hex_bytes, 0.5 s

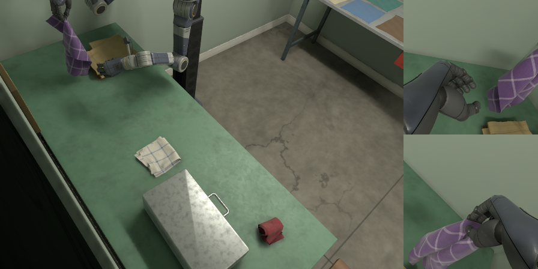R -562 838 1243, -7 99 -11, -58 -13 -81, 0, tips 15 49 120, 21 57 125, 4 56 124, -13 52 122, -28 54 109. L -391 1000 1131, -61 50 62, 71 0 70, 25, tips 14 -27 124, 21 -67 125, 4 -67 125, -13 -67 122, -28 -69 110. Base. Camera 2041, 8 80 59, 100 -10 0

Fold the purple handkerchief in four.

7D77F78017FE80A801FFC80080080080080080080080080080080080080080080081A807821800800800BC4800800800800800800800800800800800800800800800800968800
